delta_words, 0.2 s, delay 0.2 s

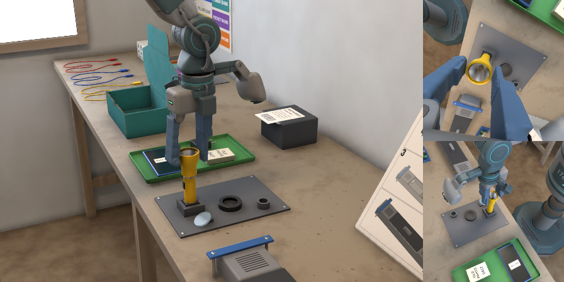R -35 460 969, -1 100 -1, 86 1 51, 52. Camera 590, -1 41 91, 100 2 0

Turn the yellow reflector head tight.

R left 20 away 13 tipaway 1 ccw 55
